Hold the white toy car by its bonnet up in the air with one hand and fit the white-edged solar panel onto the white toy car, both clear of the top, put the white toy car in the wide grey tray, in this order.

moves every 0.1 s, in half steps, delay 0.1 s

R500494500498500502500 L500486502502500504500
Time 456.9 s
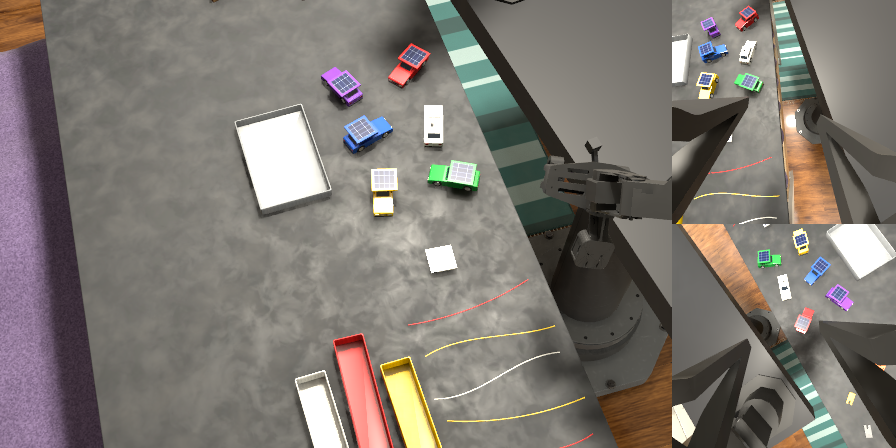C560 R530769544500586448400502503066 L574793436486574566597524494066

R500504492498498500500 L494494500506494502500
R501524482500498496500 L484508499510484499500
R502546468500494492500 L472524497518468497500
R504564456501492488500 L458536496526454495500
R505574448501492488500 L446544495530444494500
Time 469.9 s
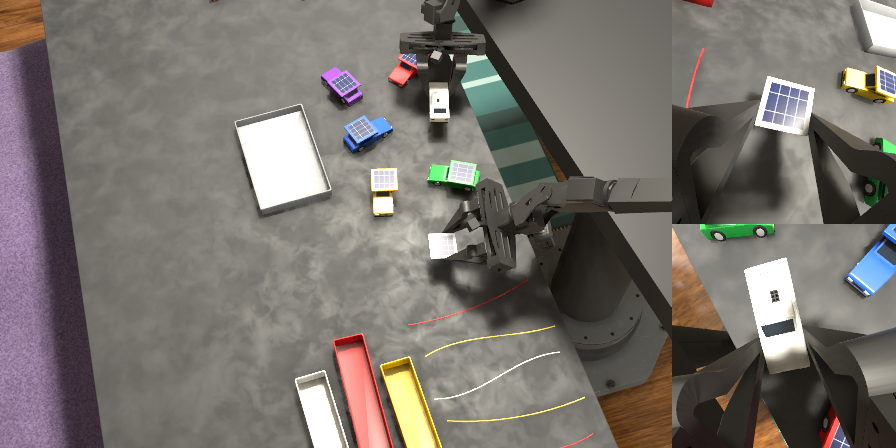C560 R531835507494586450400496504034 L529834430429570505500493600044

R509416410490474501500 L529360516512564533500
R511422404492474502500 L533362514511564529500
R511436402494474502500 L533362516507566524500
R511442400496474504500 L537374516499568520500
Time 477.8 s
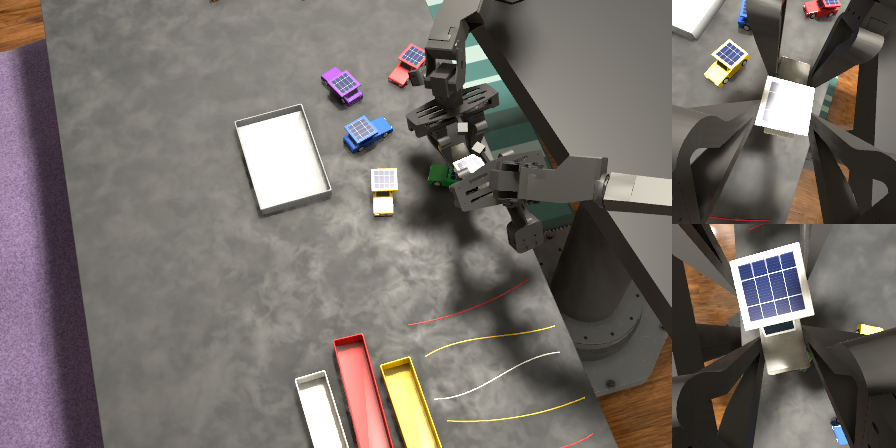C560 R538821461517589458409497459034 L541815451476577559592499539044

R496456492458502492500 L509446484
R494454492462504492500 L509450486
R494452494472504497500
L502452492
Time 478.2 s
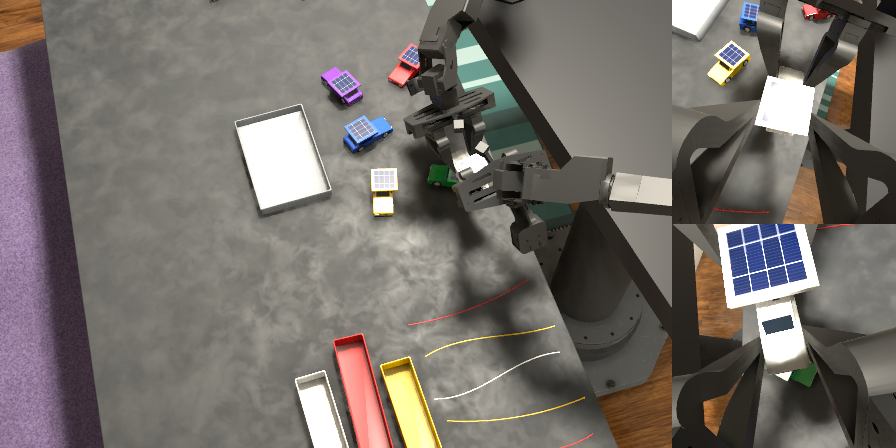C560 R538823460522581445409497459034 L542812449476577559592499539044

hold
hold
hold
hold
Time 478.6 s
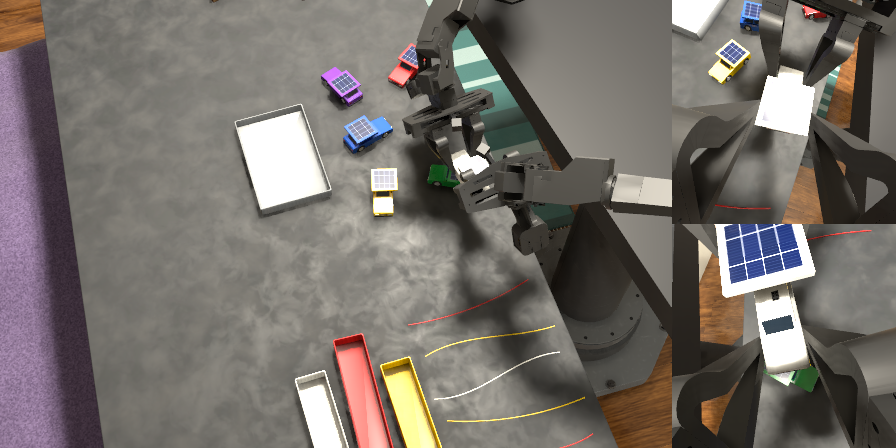C560 R538823460523578442408497460034 L543812449476577559592499539044

hold
L500460506507500514500
L499470512511500517500
L495490516509498515500
L493504516508498508500
L493504514
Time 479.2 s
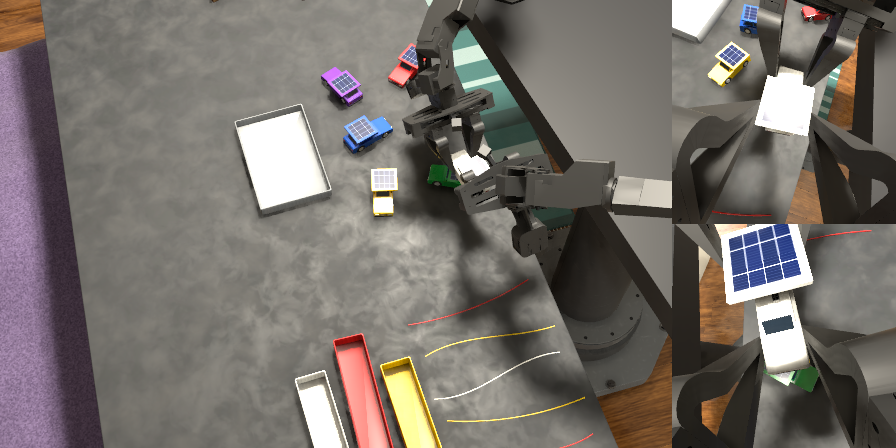C560 R538823460523578442408497460034 L542814450474575561592501539044

hold
L498502506
hold
hold
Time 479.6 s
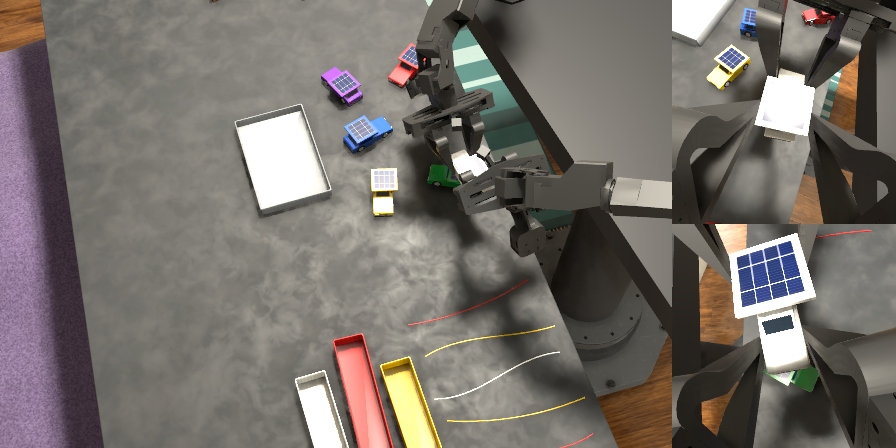C560 R538823460523578442408497460034 L542815451472574562592502539044

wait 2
R498444492488502503500 L500496504
R503442490488502501500 L502498506500500500500
L502500506
R503442490 L500500504500500498500
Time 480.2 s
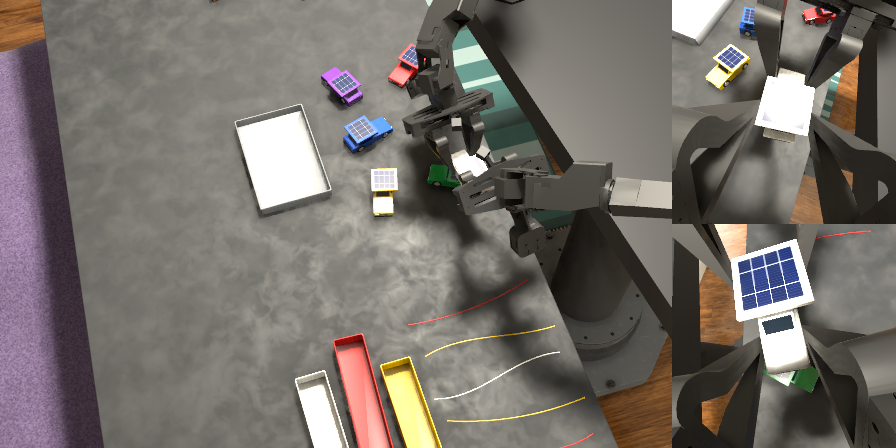C560 R538823460523578441408497460034 L542816451472574562592501539044

R503442490 L500502504
L500502504
hold
hold
hold
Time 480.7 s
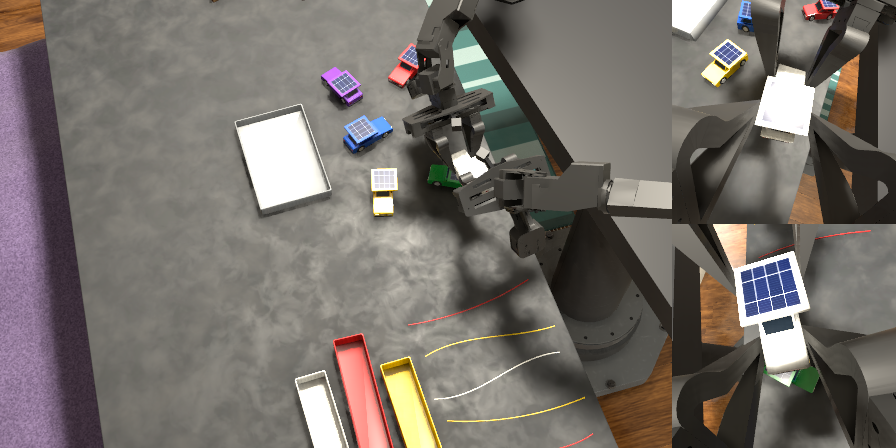C560 R538823460523578441408498461034 L542817451473574562592500540044

hold
hold
hold
hold
R502446492 L498490502500502502500
R504448494490500503500 L498484502500502504500
R504452496
R504454498492500502500
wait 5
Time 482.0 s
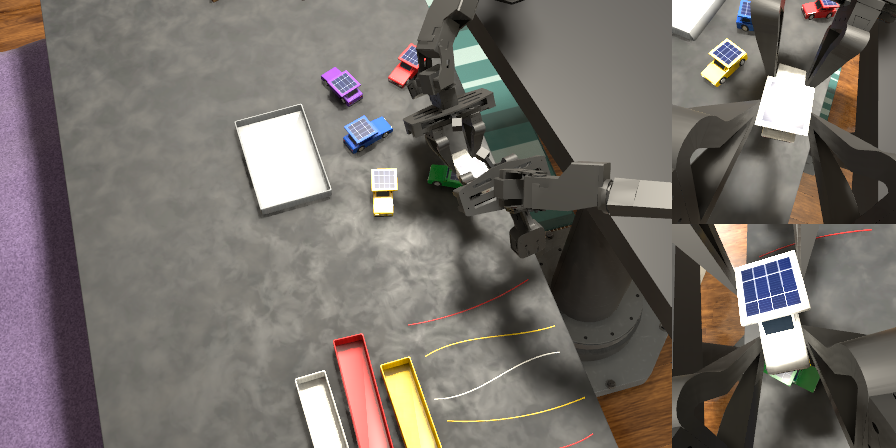C560 R538823460523578442408498461034 L542817451474575561592501539044

R504456498
R504458500 L498480504
hold
L500480508502502504500
R500454498492500504500
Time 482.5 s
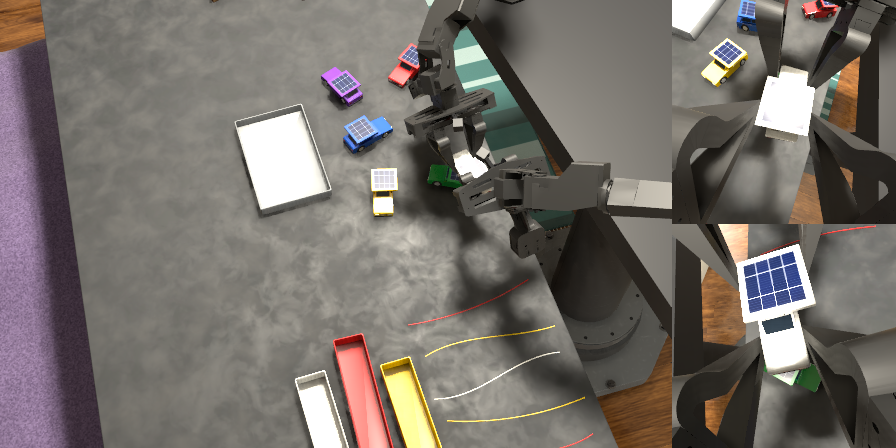C560 R539824461524578442408499461034 L542817451474575561592501539044

hold
L498480506
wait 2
R492452498492502504500 L492486504506500504500
R486452499492504504500 L488490501508500502500
L486492499510498503500
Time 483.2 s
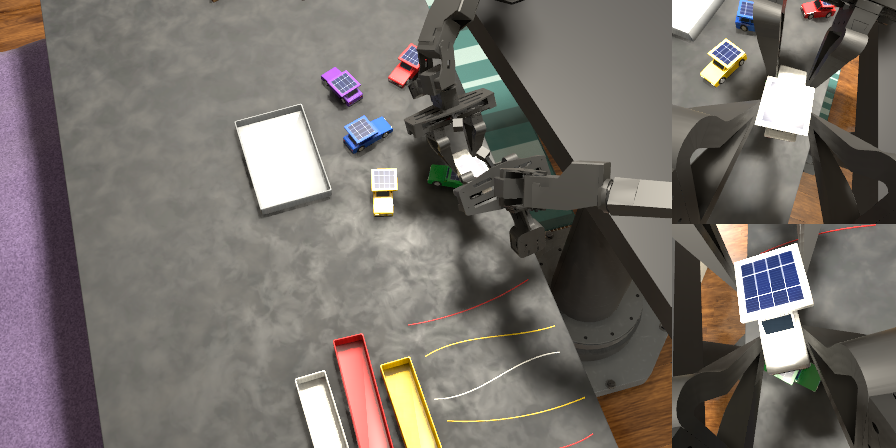C560 R539824461524578442408499461034 L542817452474574561592501538044

L486492497510498503500
R492450498 L488490499
hold
hold
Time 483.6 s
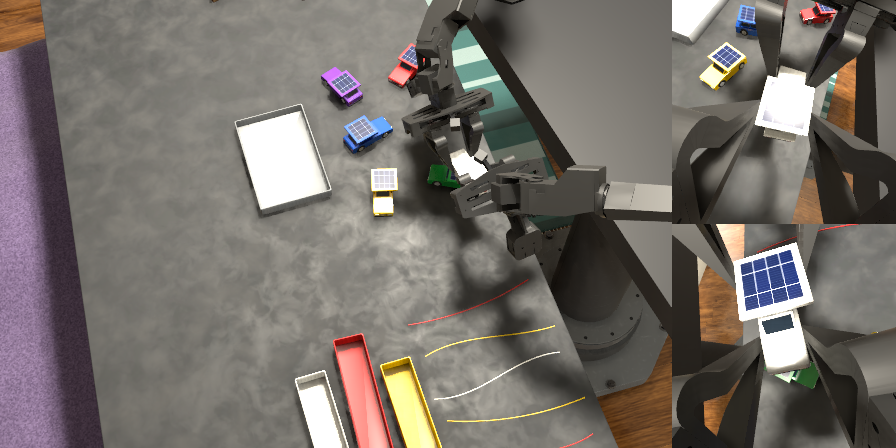C560 R538824461523579443408499461034 L541817452474572564592499538044

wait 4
L494488500502498502500
L494490502
L494492502
L494494502502498500500
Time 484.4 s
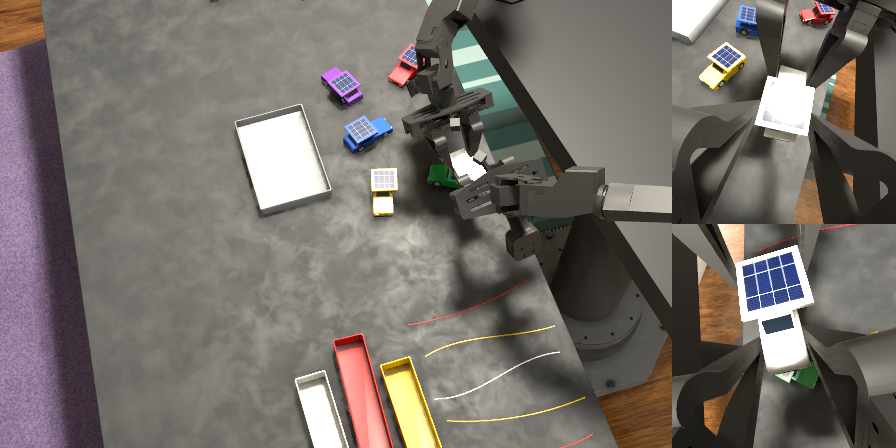C560 R537824461523579443408499461034 L541818452474572565592499538044

L494496502
L494498502
R496450496 L494496500
hold
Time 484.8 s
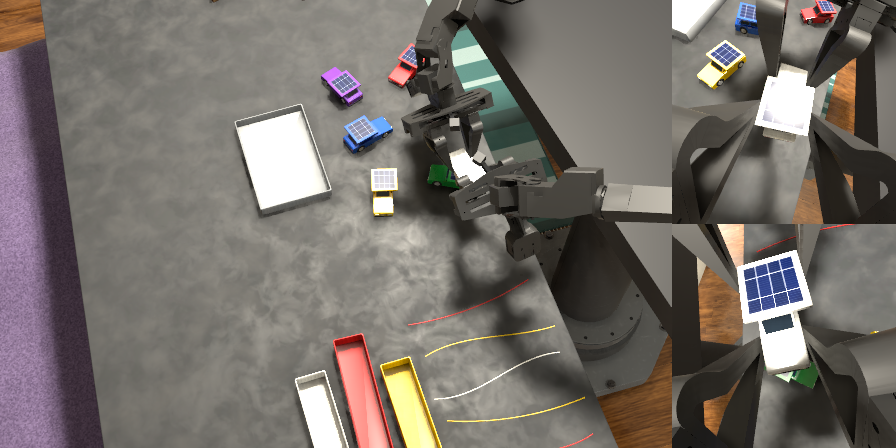C560 R537824461523579443408499462034 L541818452474572565592498539044

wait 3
L503460490504500508500
R494452494 L509430482505502512500
R483466483492506504500 L516420467505502514500
R470482470492512504500 L519416451
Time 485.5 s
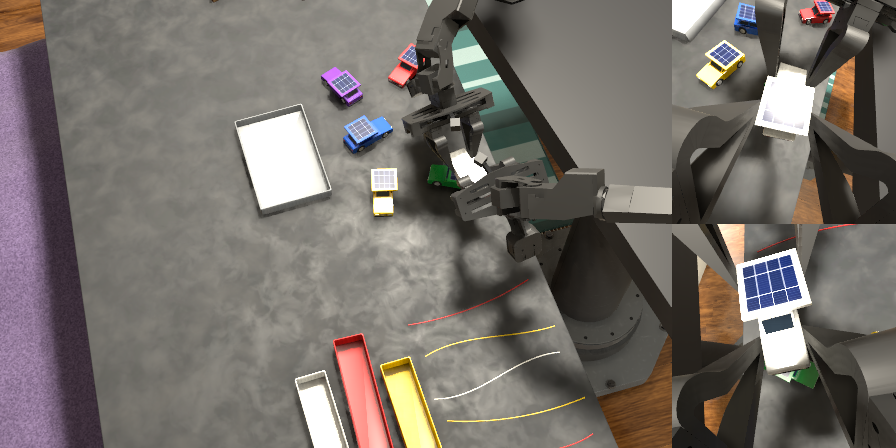C560 R538824461523579443408499461034 L542818451474571565592498538044

R459490448492518504500 L521430445503498510500
R456504432492522504500 L521446441
R454512423492524504500 L521460445502496504500
R458518424492524504500 L518470453
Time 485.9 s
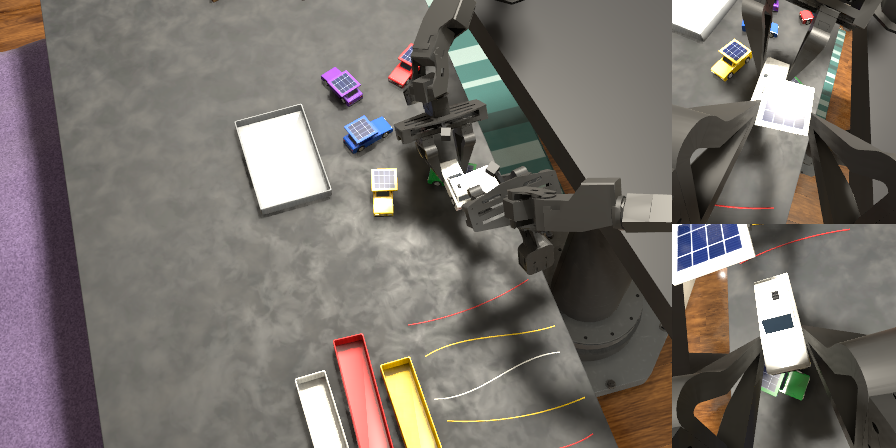C560 R532825455517578439405497470034 L545813443473571565592500538044

R466530428492520502500 L514490467502498500500
R473542439496516500500 L511506479502500498500
R483548449498510500500 L507504488502500498500
R490546461500506500500
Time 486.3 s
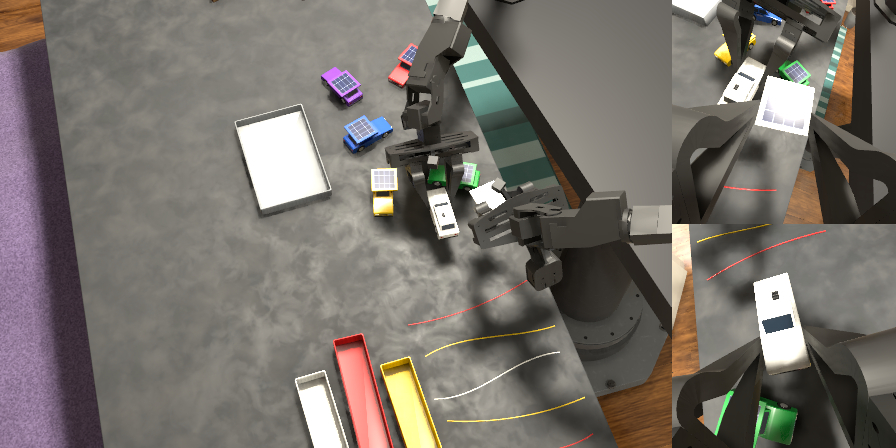C560 R527833446510577437402498481034 L547816438474571565592498539044

R493540472500502500500 L500496496
R495530478
R497520484500500500500
R497510486
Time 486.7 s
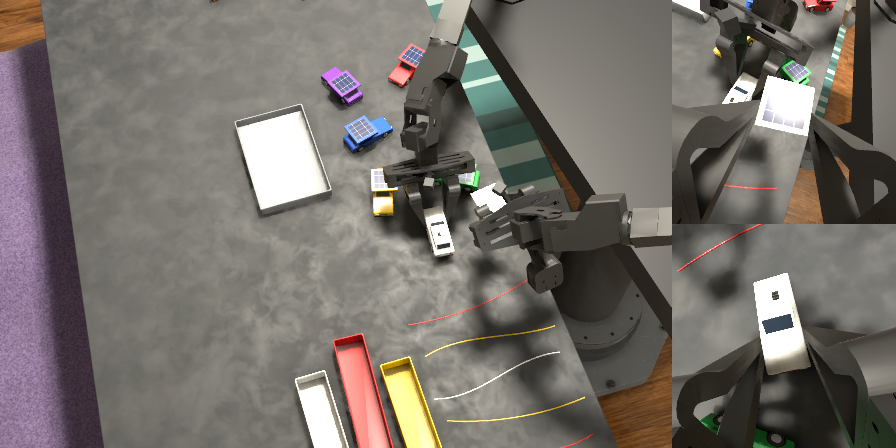C560 R526842443510579439402499482034 L547816437475571565592497539044

hold
R499494490
hold
hold
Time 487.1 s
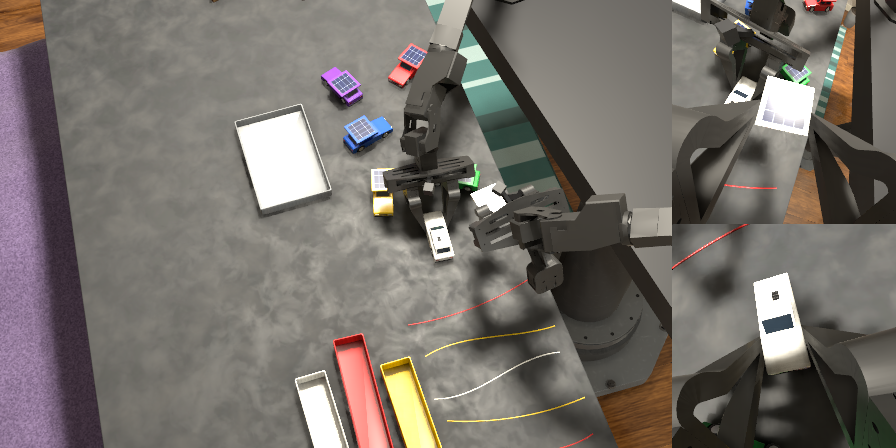C560 R526844443510579439402499482034 L547816437475571565592497539044

hold
hold
hold
R498496494
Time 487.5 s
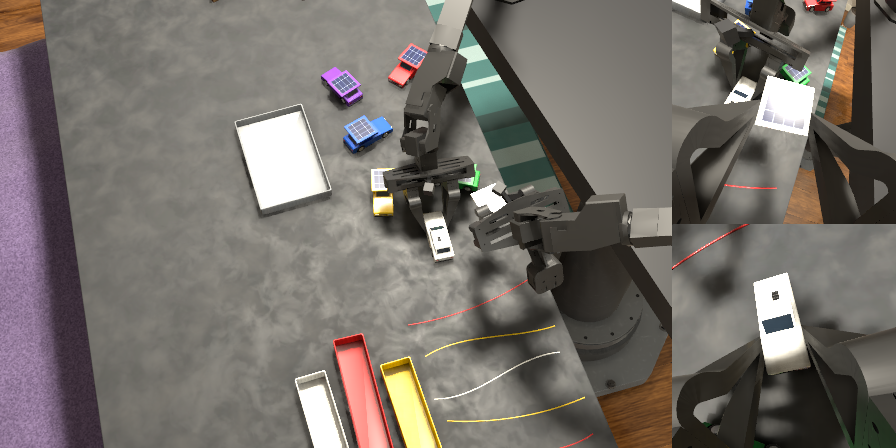C560 R526844443510579439402499482034 L547816437475572565592497539044

R496500494
R496502494
R496504494
R496504494
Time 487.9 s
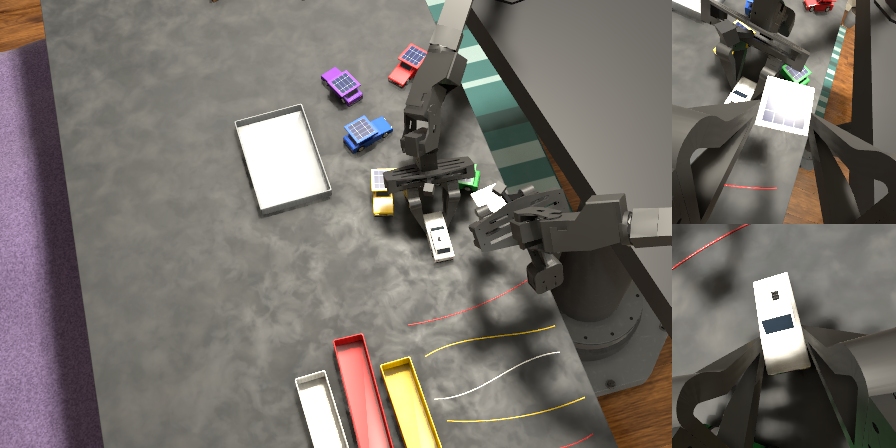C560 R526844442510579439402499482034 L547816437475572565592497539044

hold
R496494496
R496490496498500502512
R496488496
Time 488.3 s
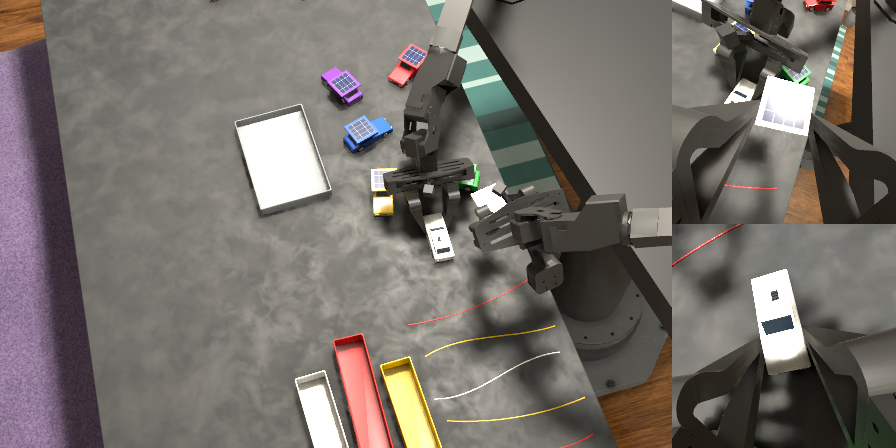C560 R526845442510579439402499482034 L548816437475572565592497539044

hold
R498486494
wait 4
R499484490496500502460
R499484488496500504460
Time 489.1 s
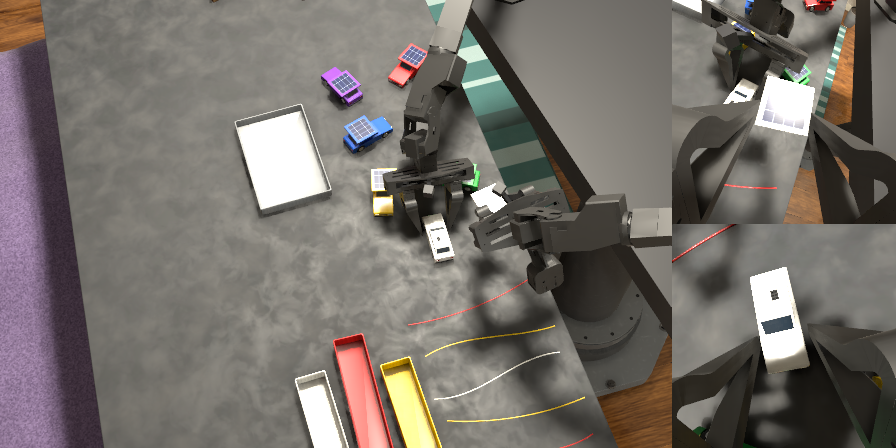C560 R526845442510579440402499482046 L548816437475572565592497539044

R499484486494502504463
hold
hold
hold
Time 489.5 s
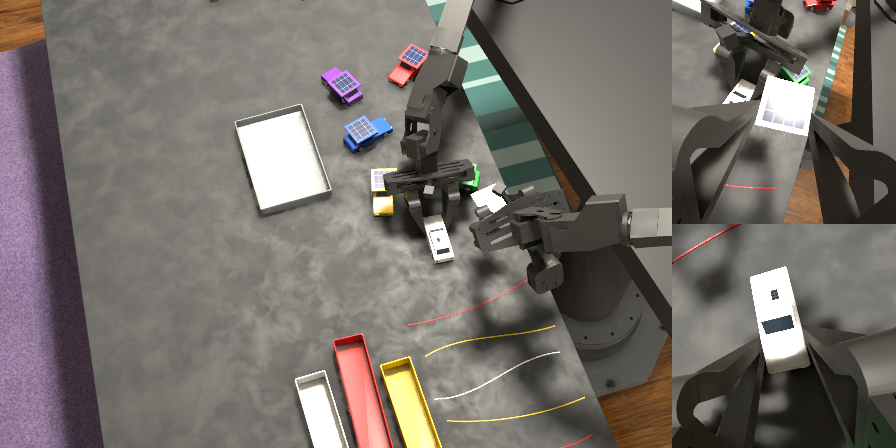C560 R526845442509579439402498483034 L548816437475572565592497539044

hold
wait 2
R500484492496500502512
hold
hold
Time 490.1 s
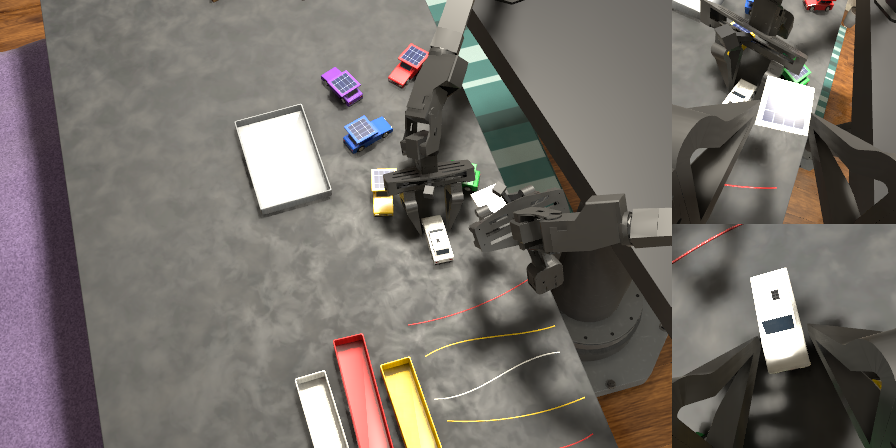C560 R526845442509578439402498483046 L548816437475572565592497539044

hold
R501484490
R501484488494500502500
R499484486494502504500
R499482484
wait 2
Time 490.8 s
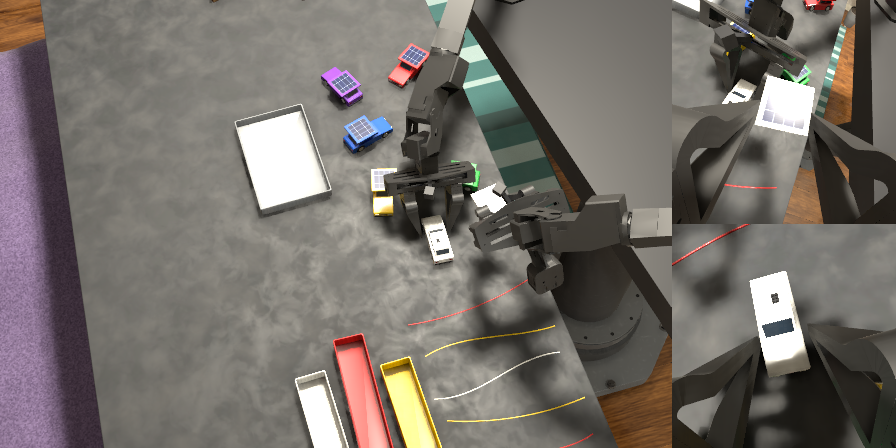C560 R526845441508578438401497484046 L548816437475572565592497539044

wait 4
R499478486492502502500
R499478484
R501478484492502500500
hold
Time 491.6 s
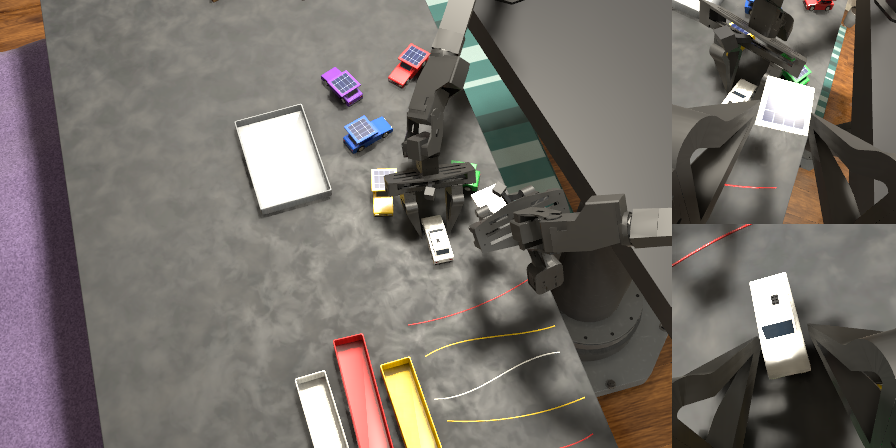C560 R526845440507578437401496484046 L548816437475572565592497539044

hold
hold
hold
R501482490494500502460
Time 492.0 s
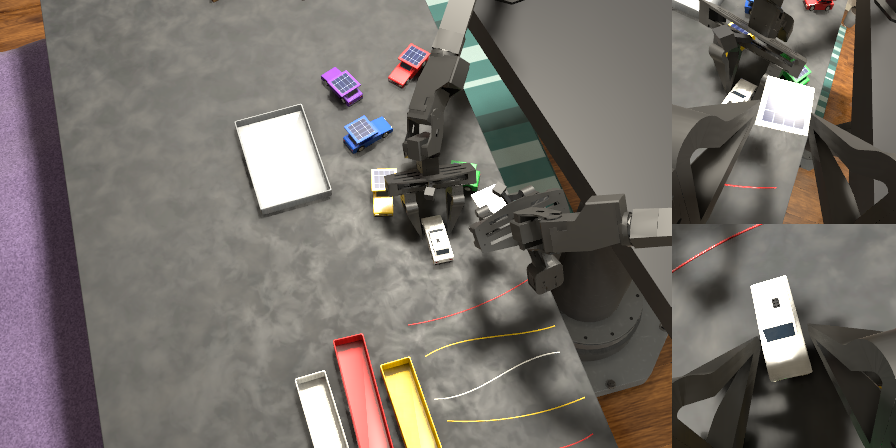C560 R526845440507577437401497485046 L548817437475572565592497539044

R501482490494500502460
R499482490496500502465
hold
hold
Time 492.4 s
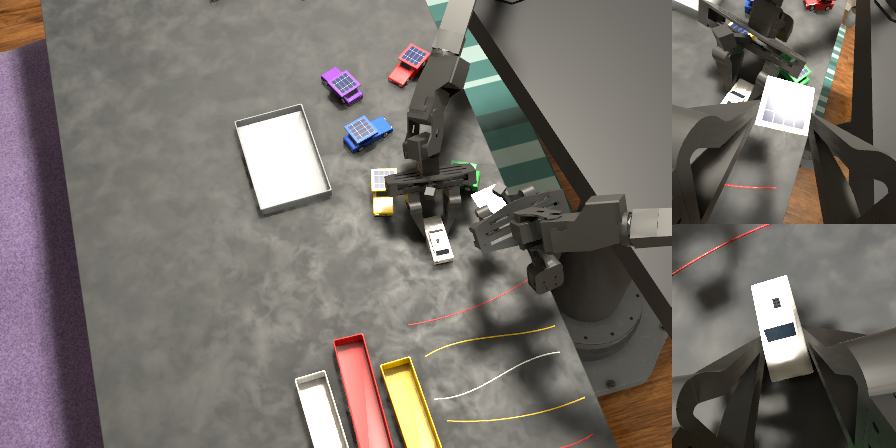C560 R526844440507577436401497485034 L548817437475572565592497539044

hold
hold
R496444494490500503500
R494408500488498505500
R501380510488496505500
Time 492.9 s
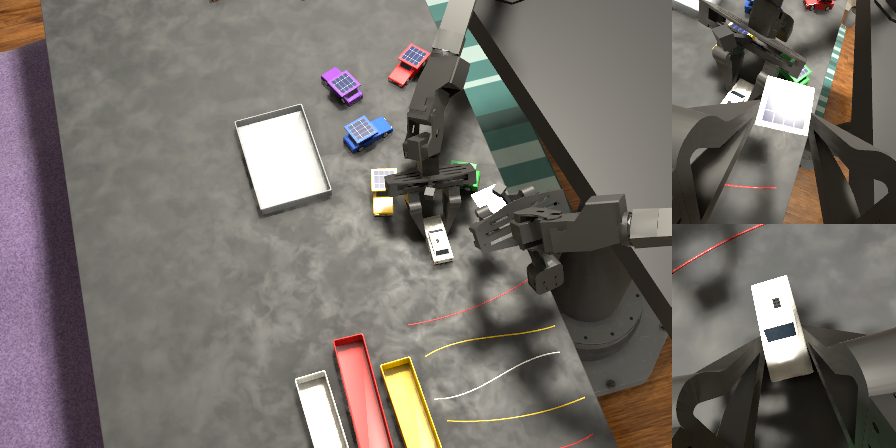C560 R526844440507577436401497485034 L548817437475572565592497539044

R511356523492492506500
R530350530494486504500
R548360533498480502500
R563376523500476502500
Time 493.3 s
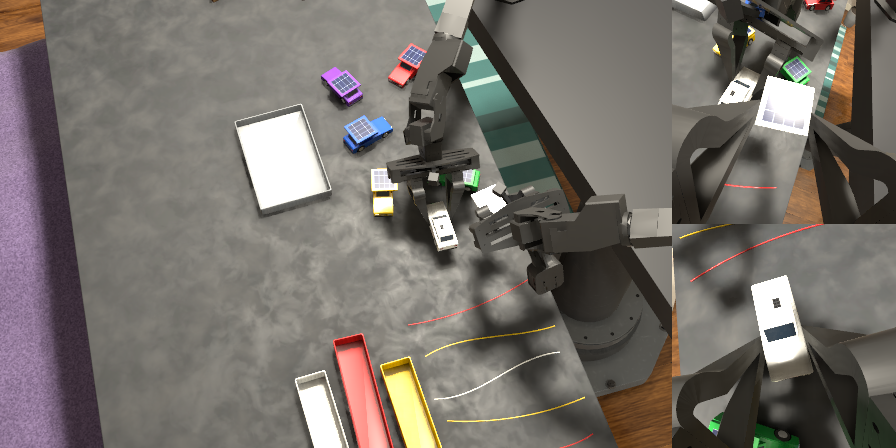C560 R528836443509577437402497481034 L548817437475572565592497539044

R571386512500474504500
R568400500496478504500
R561412489494482504500
R545436482492488504500
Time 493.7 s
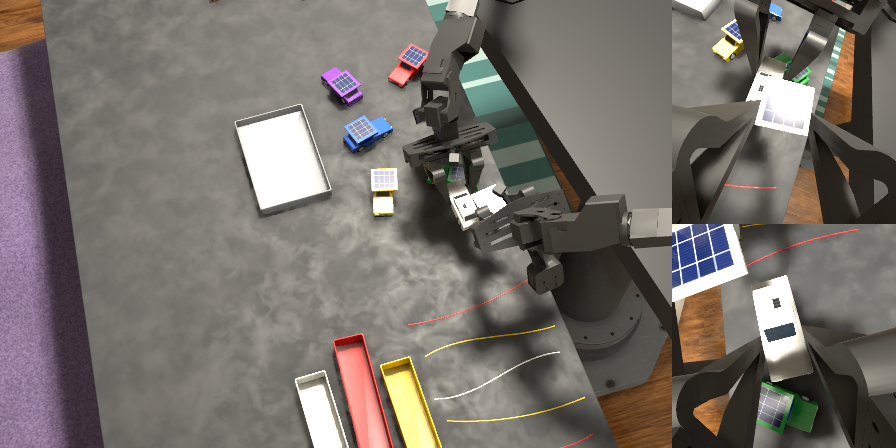C560 R537828448517581444405499469034 L548817437475572565592497539044

R533462482494490502500
R521470483
R511472487
hold
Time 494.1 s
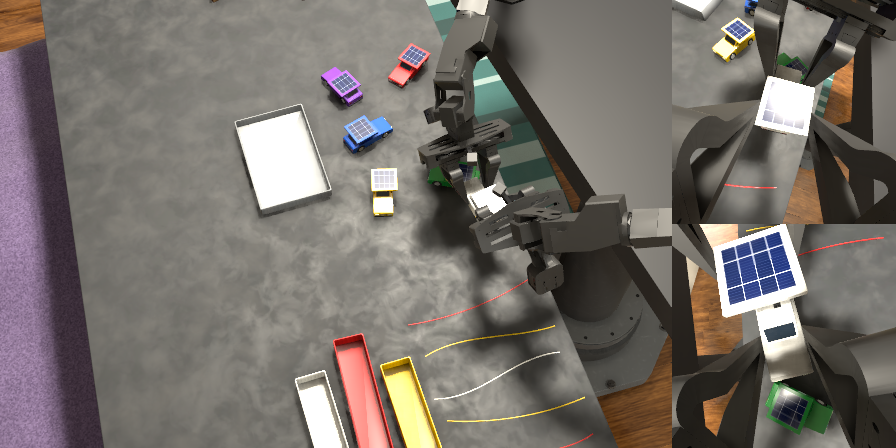C560 R543826447521581445407499464034 L548817437475572565592497539044

hold
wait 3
R511478491496500500500 L500496506500502500500
R517480489496500498500 L501504510500504500500
R518482491 L501506512
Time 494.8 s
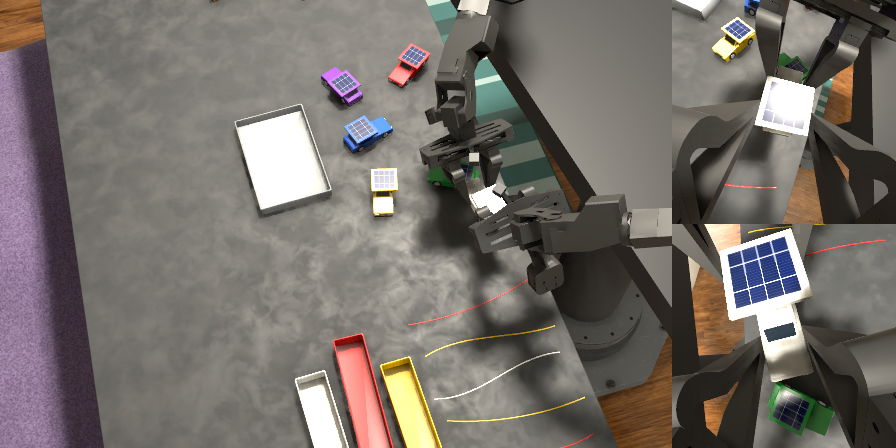C560 R544826446521581445407500464034 L548817437475572565592497539044

L501504514500504500500
hold
hold
hold
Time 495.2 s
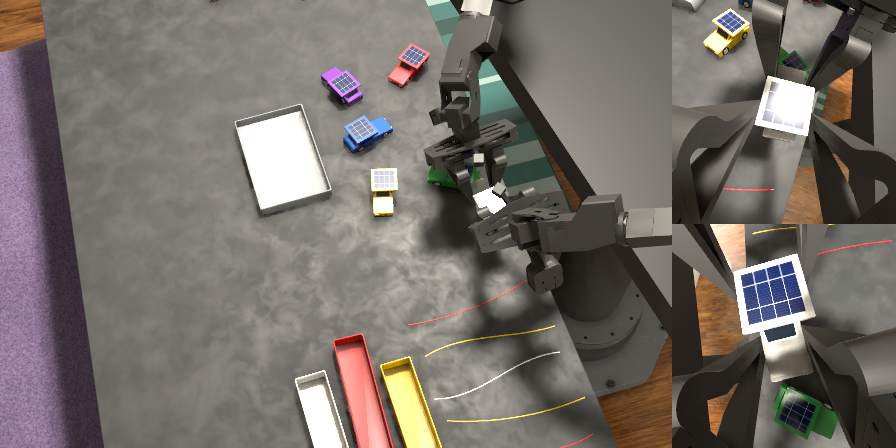C560 R546826446522581446407500463034 L549819438478573565593496537044

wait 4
R504482492 L496488504502498502500
L496488504502498500500
R506482492
hold
R504482492496502500500
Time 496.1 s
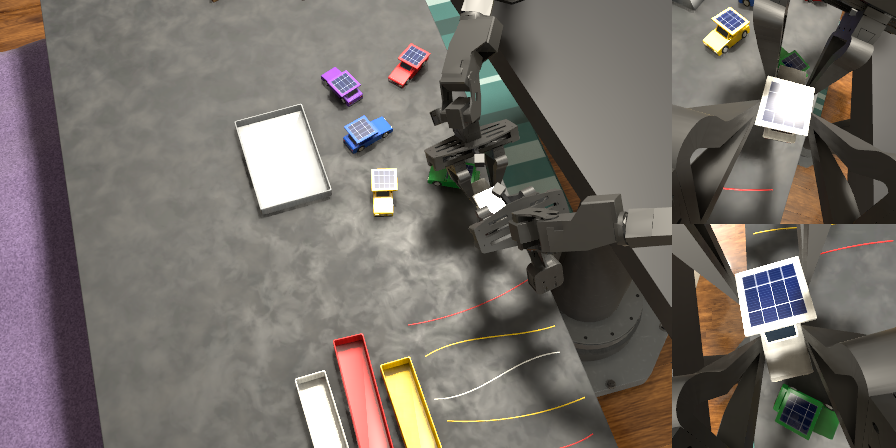C560 R546826446522581446407500463034 L549819438478573565592495538044

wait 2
R500472492494500502500 L496490504
R501464490492500502500 L496492504
R501456488490500501500 L498498502500500500500
R501448486 L500504502
R501442484488500501500 L502508502
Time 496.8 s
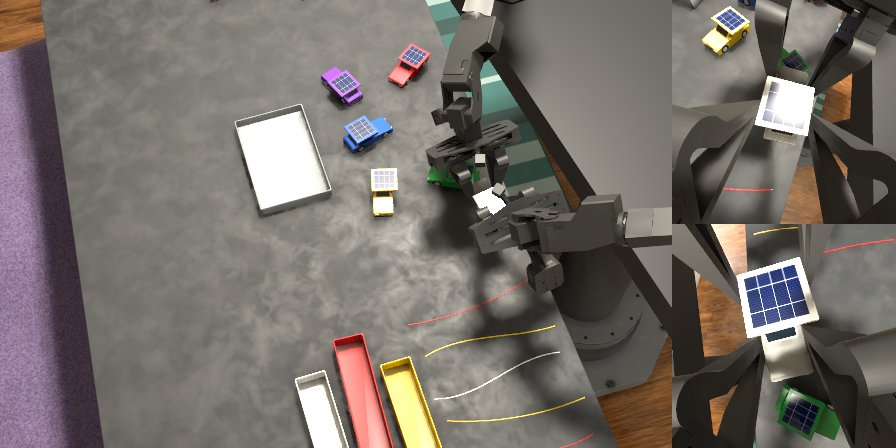C560 R546826446522581446407501464034 L549820438478573565592494538044

R501438482486500501500 L504512502500500498500
R503436480 L504514502
R503436480 L504514502
L504514502498502498500
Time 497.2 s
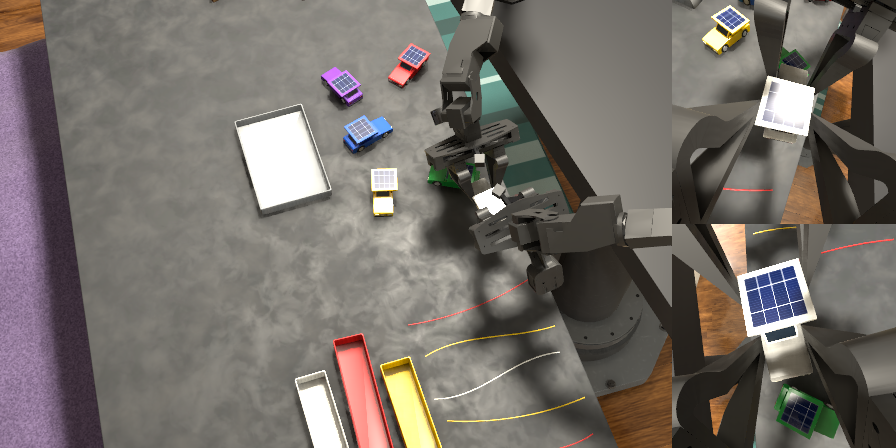C560 R546826446522581446407501464034 L549820438478573565592494538044

hold
R503436480484502501500
hold
hold
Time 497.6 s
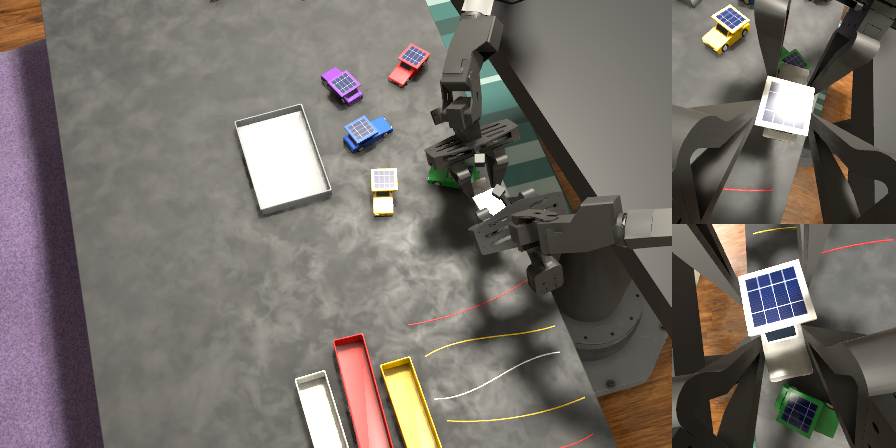C560 R546825446522581446407501464034 L549820438478573565592494538044

L504512504
R503438482 L504512504
R505444484486500501500 L500508500498500498500
R505450488488500501500 L498506496498500500500
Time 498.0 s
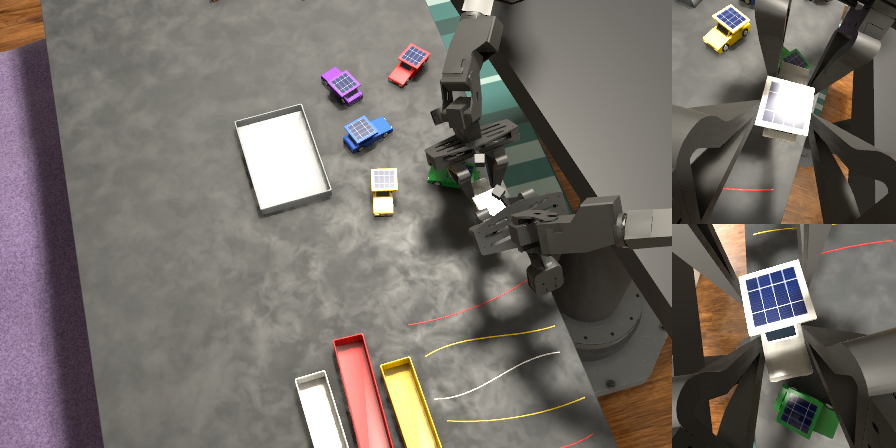C560 R546825446522581446407501464034 L549820438478573565592494538044

R507452488490498501500 L496506494
L494506494
R505452490 L496506494
R501450488488500501500 L500508496498502500500
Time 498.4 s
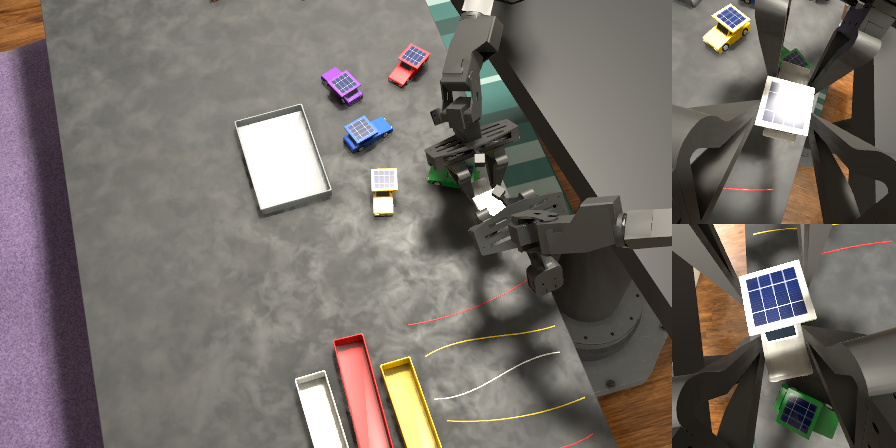C560 R546825446522581446407500464034 L549820438478573565592494538044

R503448488 L500506498
R505446486 L500506500500500500500
R509446486 L498506498500498498500
R511446487488500499500 L496504498500496498500
L498506496
R509446486
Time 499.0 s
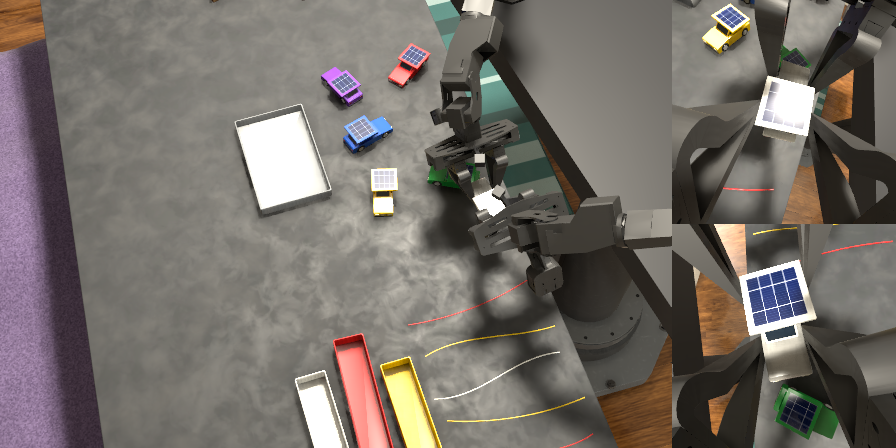C560 R546825446522581446407500463034 L549820438478573565592494538044

R507444486
R507444486488500501500 L500508498498500500500
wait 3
R501448488488502501500 L500502498500500500500
R494454492490502499500 L496498500502500502500
R488454491490504499500 L492496500504500504500
R484456493 L488496499508502506500
R482456495490504501500 L484496499510502509500
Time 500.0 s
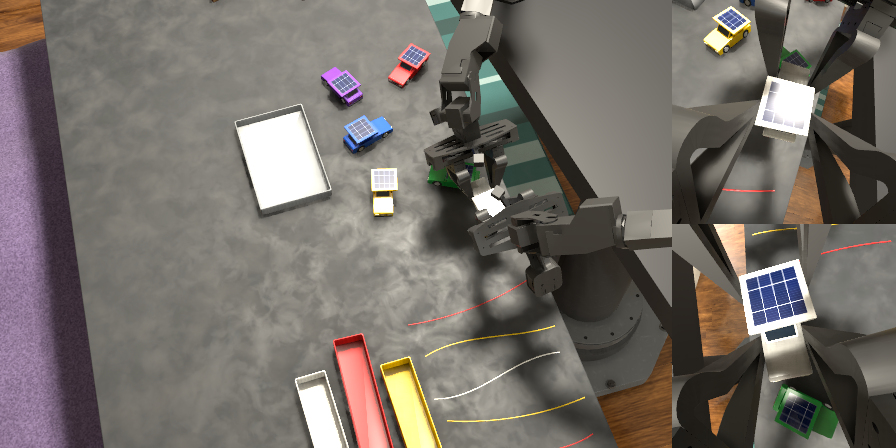C560 R546825446522581446407501464034 L548820438477572566593495538044

R480456495490504501500 L482498499512502509500
R482456495490504501500 L482498497512500509500
R484456495 L484498497510500507500
hold
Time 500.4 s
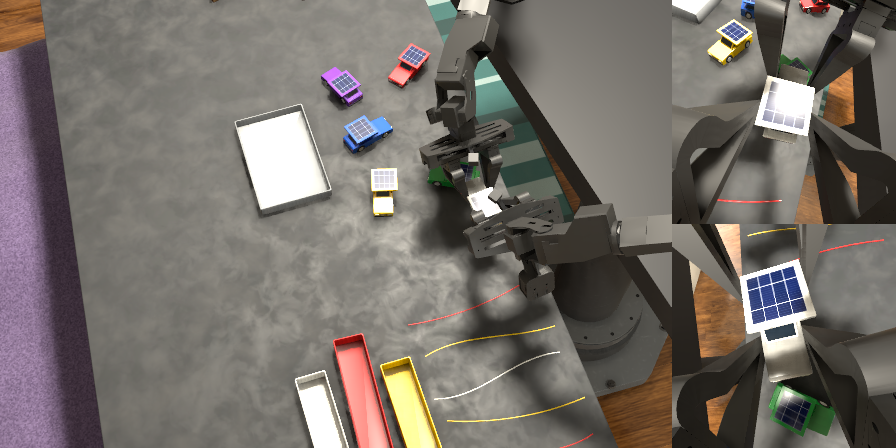C560 R544825446521581445406501465034 L546820438475567570593498536044

hold
R496456494492502502500
R496456494
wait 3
R498456492 L498500498500502502500
R502456492 L498502502500504504500
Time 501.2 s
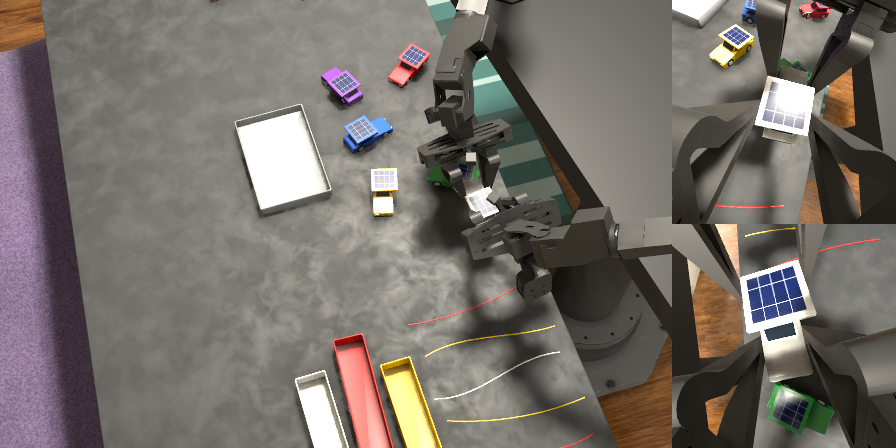C560 R543825446521581445406501466034 L545820438474565571593498536044

hold
L500504502
R502456492490500501500 L500506502500502498500
L500508502
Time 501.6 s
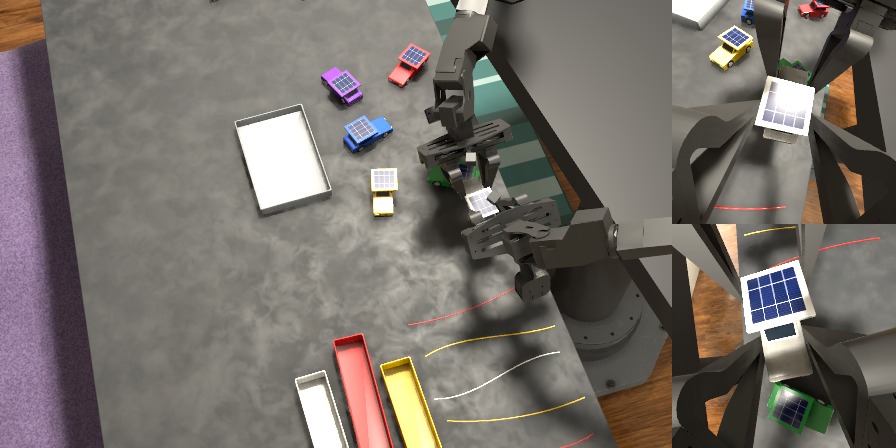C560 R543825446520581445406501466034 L545820438474565571594499535044

hold
R503454490 L500508500
hold
L500506500498500500500
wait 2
R501454490 L500506502498502500500
R499454490 L502506504498504502500
hold
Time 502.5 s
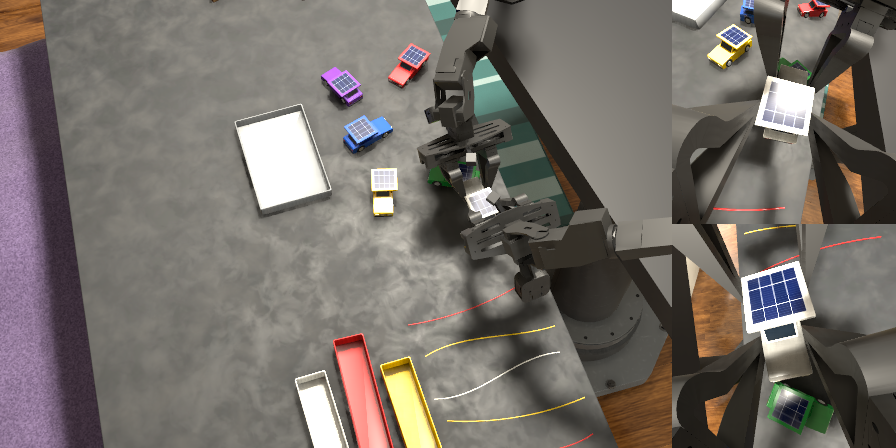C560 R543826446520581445406501466034 L545821439475565572594498534044

L502506506
hold
hold
L502506506
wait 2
R503452488 L504508506
R507450488 L504510506498504500500
R509448486488500501500 L506512508
R511446485
R513444483 L507514510
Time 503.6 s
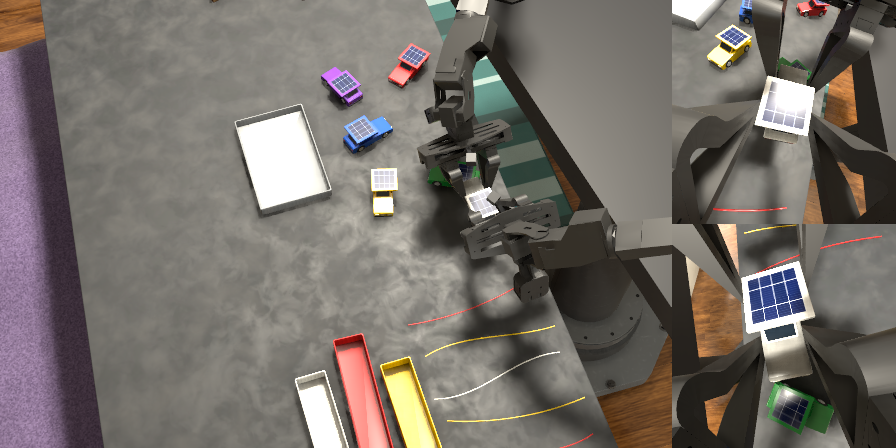C560 R543826447520581445406501466034 L545821439475565572594500533044

R515442481486498499500 L507514512498504498500
hold
hold
hold
hold
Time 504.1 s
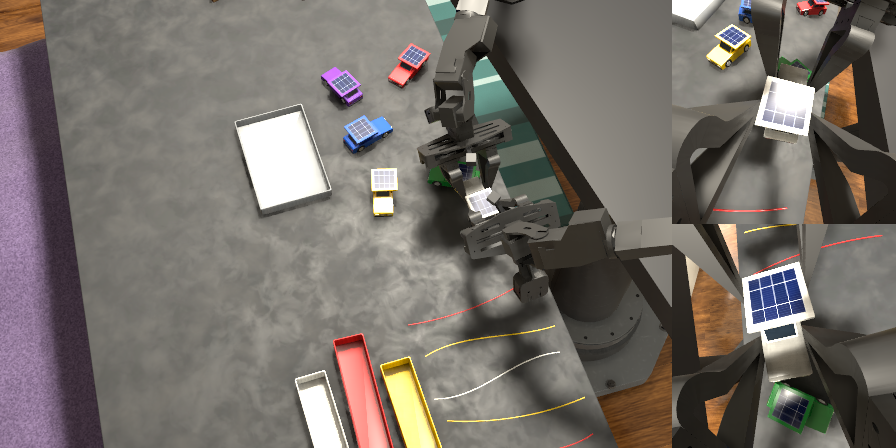C560 R543826447520581446406501466034 L545821439475565572594500533044

hold
R517440479 L509510517
R521438477 L511508521500504496500
R525436475484498499500 L513510525
R529432474482498499500 L512510531
R534430472 L514510535502506496500
R538428470480496499500 L516510539
R542426468 L518510541502508496500
R544424466 L518510543
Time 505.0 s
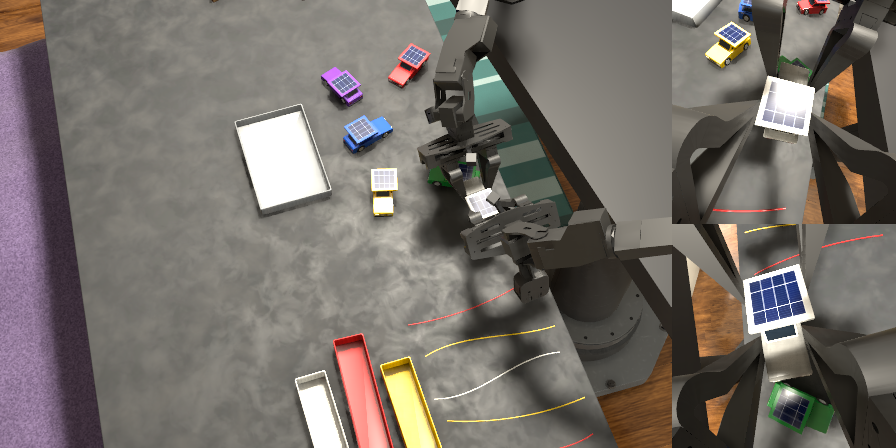C560 R543826447521581446406501466034 L545822439475565571594499534044

L518510545
hold
hold
hold
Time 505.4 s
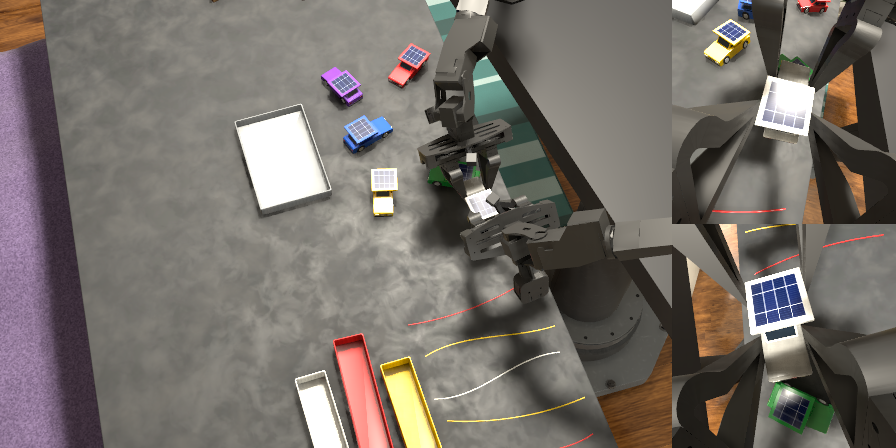C560 R543826447521582446406501466034 L545822439476566571594498534044

hold
R532432470482496499500 L510496533502506500500
R521440475486498501500 L505488522502504502500
R513452481488498501500 L501480512502502504500
R505462486492500502500 L498474506
R500470492494500502500 L494462500504500506500
R498478496496500502500 L492454498504500508500
L490450497
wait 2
